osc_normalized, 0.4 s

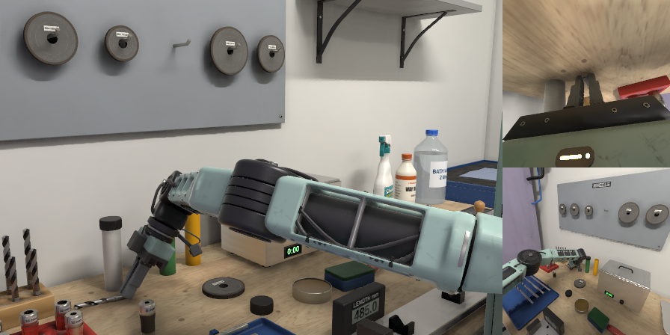R 390 -835 918, 53 -12 -84, 22 98 0, 11. Camera 769 -10 1311, -64 -75 -16, -76 65 0

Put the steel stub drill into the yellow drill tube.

[-0.008, -0.002, 0.035, -0.007, 0.010, 0.007, 1.00]
